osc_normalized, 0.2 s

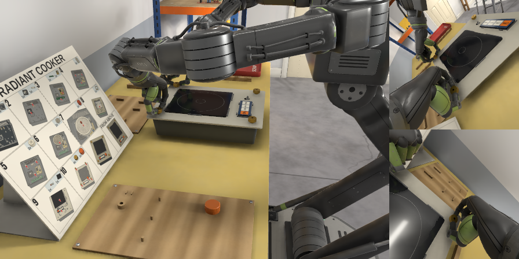R 499 -113 67, 0 0 -100, 99 12 0, 7, tips 19 32 106, 18 63 107, 6 45 63, -10 42 56, -22 42 51. L 506 100 68, -1 1 -100, 23 97 0, 8, tips 18 -31 107, 18 -62 108, 6 -45 63, -10 -42 56, -22 -42 51. Base. Camera 230 984 506, 16 -87 -47, -98 -18 0

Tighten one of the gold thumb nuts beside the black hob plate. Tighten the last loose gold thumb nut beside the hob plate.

[-0.006, -0.003, 0.003, -0.013, 0.006, -0.442, 1.00, 0.000, 0.000, 0.000, 0.000, 0.000, 0.000, 0.000, 0.000, 0.000, 0.000, 0.000, 0.000, 0.000, 0.000, 0.000, -0.007, 0.000, 0.000, 0.000, -0.006, -0.444, 1.00, 0.000, 0.000, 0.000, 0.000, 0.000, 0.000, 0.000, 0.000, 0.000, 0.000, 0.000, 0.000, 0.000, 0.000, 0.000, 0.000, 0.000, 0.000]
